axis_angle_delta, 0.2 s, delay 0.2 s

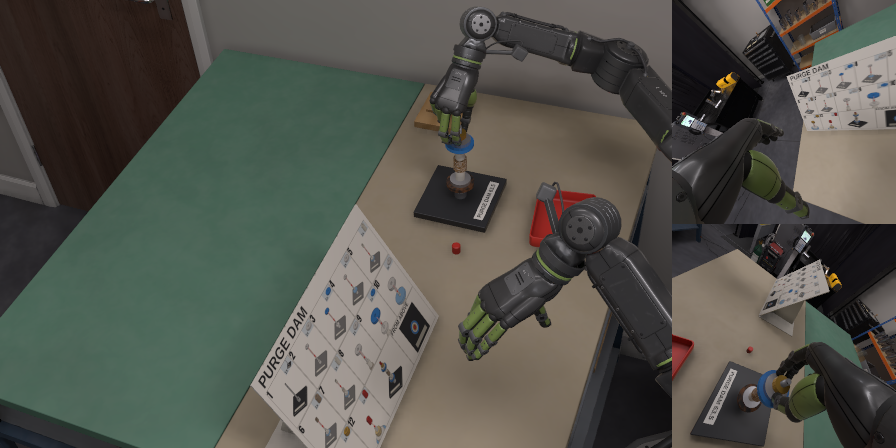R 394 -563 192, 1 1 -100, 73 68 1, 25, tips 15 30 124, 24 68 126, 6 71 126, -10 42 56, -22 42 51. L 526 74 364, 0 0 -100, -100 0 0, 96, tips 15 12 123, 21 -106 124, 4 -106 125, -13 -107 122, -28 -104 102. Base. Camera 838 887 1459, -8 -71 -70, -97 21 -10

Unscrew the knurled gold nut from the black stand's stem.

right position: -0.1 0.2 -0.1; rotation: 0.00 0.00 1.00 44.9; gripper: 1.0; thumb: 0.2 1.7 -0.5; index: -0.1 -0.9 -0.2; middle: 0.0 -1.1 -0.4; ring: 0.0 0.0 0.1; little: 0.0 0.0 0.0
left position: 0.0 0.1 0.0; rotation: -0.11 -0.99 -0.06 0.1
base: 0.0 0.0 0.0
